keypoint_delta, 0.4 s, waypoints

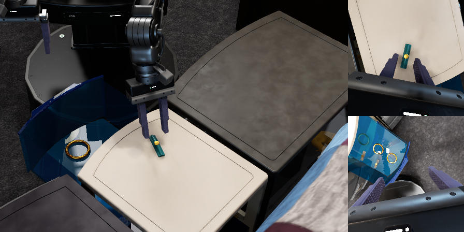R -336 949 1103, 0 100 0, -100 0 -9, 110. L -3 1091 970, 13 94 -32, -92 0 -38, 40. Camera 1756, 3 73 68, 100 -4 0

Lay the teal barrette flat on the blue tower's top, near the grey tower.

R500500500 L504520491499500501499500501
